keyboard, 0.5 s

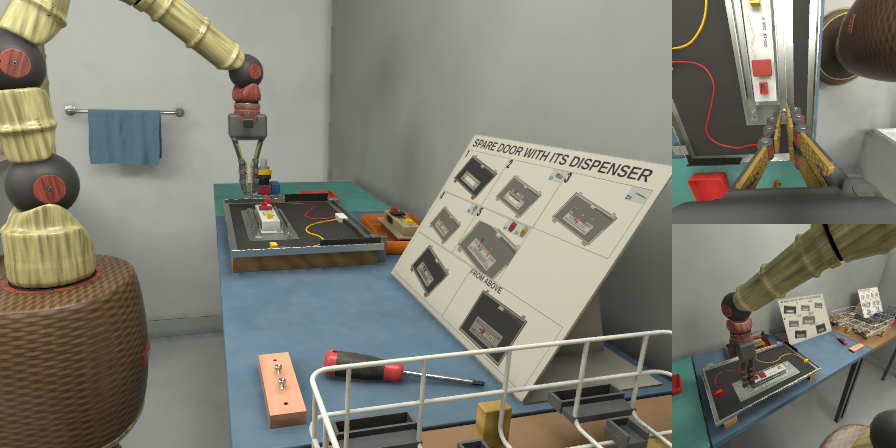R -215 229 1250, 1 100 -1, -97 1 -24, 7. Camera 301, 1 25 97, 100 -2 0

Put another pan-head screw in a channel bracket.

> a3 f9 w10 x7
